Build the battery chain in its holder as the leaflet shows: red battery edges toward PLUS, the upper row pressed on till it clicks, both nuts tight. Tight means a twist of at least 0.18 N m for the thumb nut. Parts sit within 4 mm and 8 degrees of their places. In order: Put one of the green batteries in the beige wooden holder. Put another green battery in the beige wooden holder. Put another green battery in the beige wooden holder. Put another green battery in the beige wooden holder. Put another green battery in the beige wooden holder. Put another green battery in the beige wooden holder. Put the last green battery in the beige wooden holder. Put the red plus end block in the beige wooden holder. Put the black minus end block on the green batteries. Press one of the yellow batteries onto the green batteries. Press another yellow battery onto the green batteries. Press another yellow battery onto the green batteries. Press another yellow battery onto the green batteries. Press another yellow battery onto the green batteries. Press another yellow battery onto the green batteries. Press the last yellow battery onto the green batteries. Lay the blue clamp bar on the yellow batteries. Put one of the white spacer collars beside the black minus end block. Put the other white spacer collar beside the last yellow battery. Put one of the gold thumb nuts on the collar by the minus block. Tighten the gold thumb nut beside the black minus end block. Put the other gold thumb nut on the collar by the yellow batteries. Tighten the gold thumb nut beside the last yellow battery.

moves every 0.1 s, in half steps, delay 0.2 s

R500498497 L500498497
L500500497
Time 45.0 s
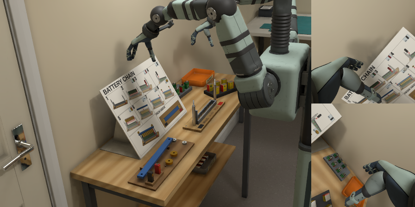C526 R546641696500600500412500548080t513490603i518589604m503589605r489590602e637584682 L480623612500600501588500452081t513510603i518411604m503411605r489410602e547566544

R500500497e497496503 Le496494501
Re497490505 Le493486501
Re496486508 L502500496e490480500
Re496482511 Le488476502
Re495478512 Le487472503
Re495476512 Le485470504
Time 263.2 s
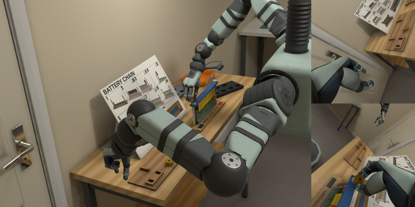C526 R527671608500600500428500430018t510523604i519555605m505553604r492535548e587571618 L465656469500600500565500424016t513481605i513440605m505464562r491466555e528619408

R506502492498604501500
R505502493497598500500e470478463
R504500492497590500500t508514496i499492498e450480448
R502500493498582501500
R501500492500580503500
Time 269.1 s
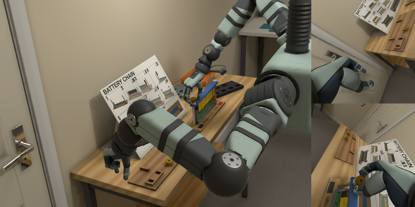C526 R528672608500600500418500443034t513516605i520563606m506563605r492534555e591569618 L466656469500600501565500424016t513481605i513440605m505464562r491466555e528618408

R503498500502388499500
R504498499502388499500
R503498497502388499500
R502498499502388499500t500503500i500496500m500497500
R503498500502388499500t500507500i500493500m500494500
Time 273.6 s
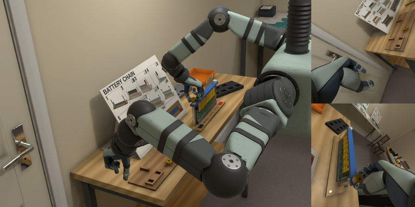C526 R528672608500600499596500527019t513523604i520556606m505553604r492536547e552584584 L465656469500600501565500424016t513481605i513440605m505464562r491466555e528618408

R503500503
hold
Rt503511497i499493498m500498500
R502500506500498500500t501503499i500498499m500499500
R504500507t500499500i500501500m500501500
R504500507501496502500
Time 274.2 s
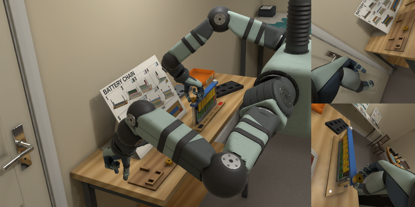C526 R528672608500600500596500527019t514523605i520556606m505553604r492536547e552584584 L465656469500600501565500424016t513481605i513440605m505464562r491466555e528618408

R502500506501492502500t501500500i500501500m500501500
R503500503500474500500t501500500i500501500m500501500
R503498500502450499500t501498500i500504500m500503500
R504498499502424499500t501495500i500506500m500507500r500499503
R502498499500404500500t500495500i500504500m500508500r500499504
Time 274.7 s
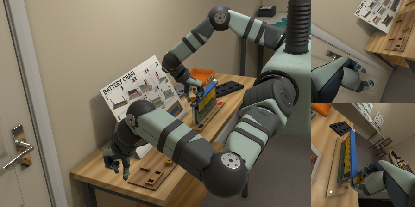C526 R528672609499600500593501537024t513520605i520558606m505556605r492536547e553582584 L465656469500600500565500424016t513481605i513440605m505464562r491466555e528618408

R502498499500396500500t500497500m500505501r500499505
R502498499503396500500t499499500m500501501r500499504
R503500500503396500500r500499504
R503500500500396500500
R503498500500396500500
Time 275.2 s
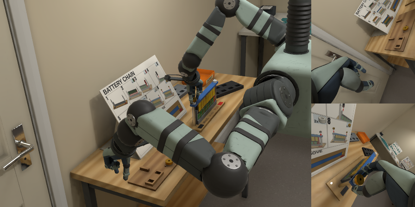C526 R528672608500600500530500595035t513516605i520563606m505563605r492534553e559569580 L465656469500600501565500424016t513481605i513440605m505464562r491466555e528618408

R503498500501398502500
R501500502501404502500
R501500502502412499500e546484553
R503500503502416499500e550490558
R501498502501418502500
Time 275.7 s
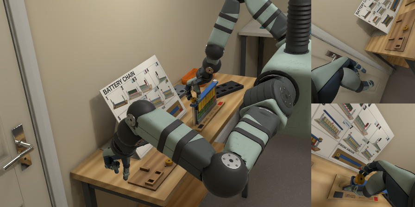C526 R528672608500600500437500578034t513515605i520563606m505563606r492534555e571560590 L465656469500600501565500424016t513481605i513440605m505464562r491466555e528618408

R501500502500418500500
R503500503500412500500
R503500503500402500500
R503500503502396499500
R503500500502394499500
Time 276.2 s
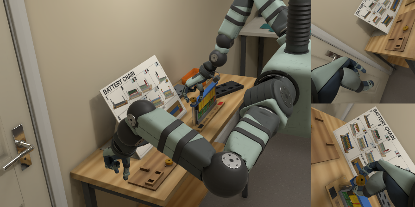C526 R528672608500600500400500499034t513515605i520563606m505563606r492534555e589564613 L466656469500600501565500424016t513481605i513440605m505464562r491466555e528618408

R502500499500394500500
R501500502500396500500t500502500i500498500m500498500
R501500502502396499500t500506500i500494500m500494500
R503498500502398499500t500509500
R503498500502428499500t500505500i500494500m500494500
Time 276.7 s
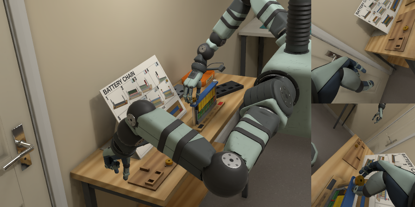C526 R528672608499600500439499421034t513516605i520562606m505562606r492534555e585571616 L465656469500600501565500424016t513481605i513440605m505464562r491466555e528618408

R503498497500464500500t500500499i500494500m500494500
Rt500504499i500498499m500498499
R503500500500502500500t500512497i499497499m500498498r500500498
R504500502500522500500t500519495i499496498m500496497
R503500500500544500500i499494498m500494497r500500497
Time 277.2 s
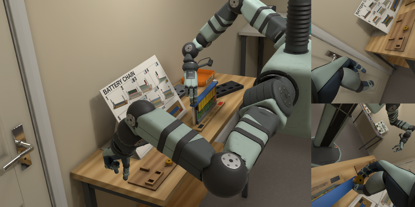C526 R528672608499600500490500400022t513519605i520554606m505554606r492534555e576576614 L465657469500600501565500424016t513481605i513440605m505464562r491466555e528619408

R502498499498570501500
R503498497498594501500t502516496m500493498r500500498
R504500499498606501500r500500498
R504500499498608501500r500500498e544470503
R502500499497608500500
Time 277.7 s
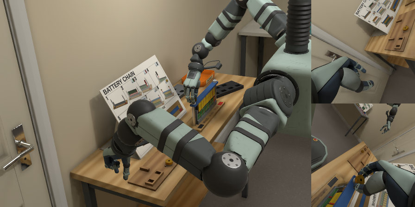C526 R528672608499600500442500419020t512522604i520554605m505555605r492534552e584571616 L466656469500600500565500424016t513481605i513440605m505464562r491466555e528619408

R502500499497608500500m500492497r500500498
R504498499500602500500
R504500499500596500500e466480455
R503500497500590500500t504515496r500501499e455490451
R503498500498584501500
